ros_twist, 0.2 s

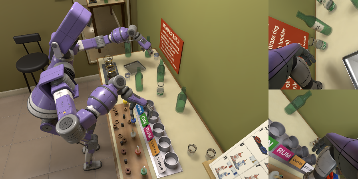R 430 -418 202, -8 -42 -90, 98 -18 -1, 64, tips 15 7 124, 21 87 125, 4 86 125, -13 87 121. L 676 250 149, 30 33 -89, -59 80 10, 56, tips 15 -11 125, 23 -82 126, 6 -82 125, -10 -40 66. Base. Camera 281 -986 956, 15 71 -69, 97 -25 -4

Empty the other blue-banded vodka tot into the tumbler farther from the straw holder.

right_twist: {linear: {x: 0.000, y: 0.000, z: 0.000}, angular: {x: 0.00, y: 0.00, z: 0.00}}
right_gripper: {position: 0.065}
right_thumb: {thumb_x: 0.000, thumb_y: 0.000, thumb_z: 0.000}
right_index: {index_x: 0.000, index_y: 0.000, index_z: 0.000}
right_middle: {middle_x: 0.000, middle_y: 0.000, middle_z: 0.000}
right_ring: {ring_x: 0.000, ring_y: 0.000, ring_z: 0.000}
left_twist: {linear: {x: 0.177, y: 0.123, z: -0.075}, angular: {x: 0.21, y: -0.49, z: 0.41}}
left_gripper: {position: 0.056}
left_thumb: {thumb_x: 0.000, thumb_y: 0.000, thumb_z: 0.000}
left_index: {index_x: 0.000, index_y: 0.000, index_z: 0.000}
left_middle: {middle_x: 0.000, middle_y: 0.000, middle_z: 0.000}
left_ring: {ring_x: 0.000, ring_y: 0.000, ring_z: 0.000}
cmd_vel: {linear: {x: 0.000, y: 0.000}, angular: {z: 0.00}}
